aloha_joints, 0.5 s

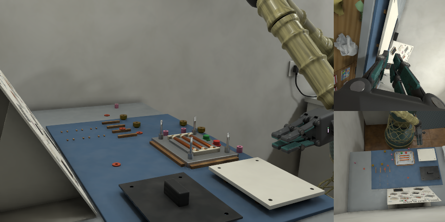R joints 126 -10 62 125 33 89 -133, 574 289 73, 94 29 -19, 19 5 98, 15. Torso joints 421. Base. Camera 1013 1026 342, -19 -95 -24, -98 19 3
[2.204, -0.175, 1.087, 2.176, 0.577, 1.556, -2.322, 0.13, 0.421, 0.000, 0.000, 0.000]

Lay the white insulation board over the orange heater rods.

[2.186, -0.190, 1.061, 2.159, 0.559, 1.550, -2.309, 0.13, 0.421, 0.000, 0.000, 0.000]
